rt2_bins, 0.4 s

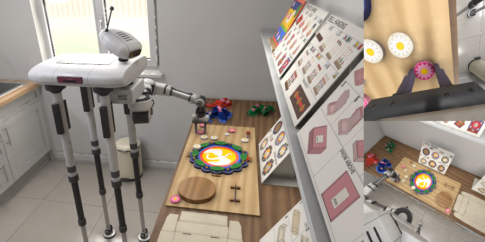R 524 379 26, 0 0 -100, -100 -1 0, 48. Base. Camera 774 -1497 1005, -18 89 -43, 98 19 -2

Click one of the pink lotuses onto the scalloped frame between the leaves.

0 128 123 148 128 128 128 165 128 128 128
